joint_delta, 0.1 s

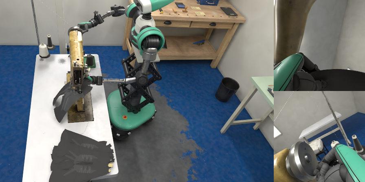R joints 48 57 -51 128 24 -42 124, 512 -59 350, 34 86 -38, 93 -36 1, 0, tips 21 44 80, 18 43 122, 6 44 75, -10 40 66, -22 39 59. L joints 4 13 -9 87 55 44 -76, 573 325 203, 76 64 -9, -33 27 -91, 0, tips 16 -38 126, 23 -51 126, 4 -53 127, -12 -48 122, -28 -49 109. Torso joints 307. Base. Camera 573 1515 1367, -27 -66 -71, -96 21 16

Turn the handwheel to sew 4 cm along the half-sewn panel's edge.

R547452460404524550466500t500500500i499502501r500500500l500500500 L502506502496502499509501t501479493i497511496m500507496r500500500l500500500 B500500500
